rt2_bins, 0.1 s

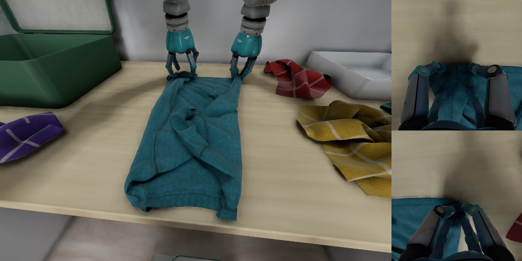R 644 -93 820, 16 4 -99, -76 -63 -15, 0, tips 0 -6 123, 10 0 124, 0 8 126, -8 0 123. L 649 91 829, 23 -4 -97, 69 -70 19, 59, tips 0 36 123, 35 0 123, 0 -36 123, -36 0 123. Base. Head 5 42. Camera 161 7 999, 74 7 -67, 9 -100 0

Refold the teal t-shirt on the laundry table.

0 129 130 133 129 124 128 255 128 128 128 128 128 128 128 128 128 128 128 128 127 129 133 128 128 128 151 128 126 128 127 128 128 128 130 128 130 128 128 128 128 128 128 128
